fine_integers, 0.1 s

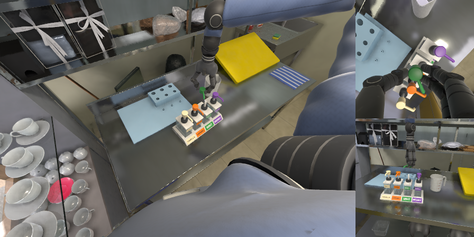R 628 -413 273, 1 0 -100, -72 -69 0, 27, tips 0 -26 176, 15 24 178, -15 24 178. Head -24 53. Camera 124 -38 806, 55 -23 -80, -40 -92 0
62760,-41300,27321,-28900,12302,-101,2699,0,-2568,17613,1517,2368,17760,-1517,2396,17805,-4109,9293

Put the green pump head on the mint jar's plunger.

61854,-41514,27667,-29852,9733,-81,1207,0,-1816,17369,1517,1878,17606,-1517,1698,17607,-4104,9282
